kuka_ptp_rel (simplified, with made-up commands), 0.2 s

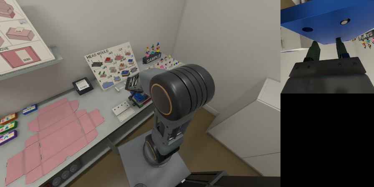R joints -1 -1 135 -57 51 -62, 391 -117 116, 17 -64 -75, 97 23 3, 48. Torso joints 367. Base. Head -27 49. Camera 10 131 611, 58 -30 -76, -45 -89 0

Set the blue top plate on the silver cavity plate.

PTP_REL {A1 0.05, A2 0.73, A3 0.22, A4 -0.68, A5 -0.54, A6 1.01}
GRIP(38.2)
